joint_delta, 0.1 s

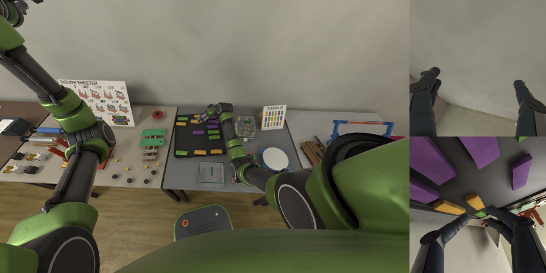R joints 4 22 79 17 -55 -133, 717 -137 56, 25 69 -68, -82 52 22, 30, tips 0 -24 146, 12 24 147, -12 23 146. L joints 11 63 114 -4 -110 -7, 714 346 728, 94 17 28, 26 16 -95, 126, tips 0 75 145, 12 -74 147, -12 -74 147. Torso joints 589. Base. Head -14 57. Camera 103 -17 781, 53 -13 -84, -24 -97 0

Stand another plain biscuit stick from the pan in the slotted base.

R501496496509512495499t500500500i500500500m500500500 B500500500 E501500
